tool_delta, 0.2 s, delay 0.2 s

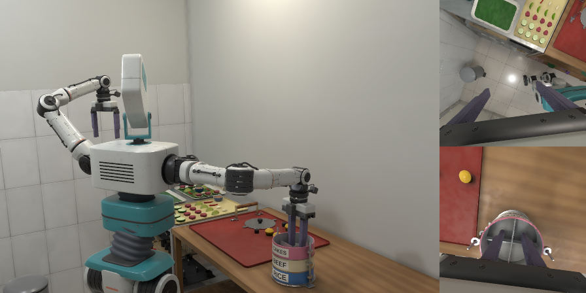R 263 627 1479, -4 100 -2, 51 0 -86, 47. L -560 283 2067, 0 100 0, 87 0 -49, 128. Base. Camera 1568, -1 17 99, 100 3 0

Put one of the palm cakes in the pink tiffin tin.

R499500475500500500499 B500500500
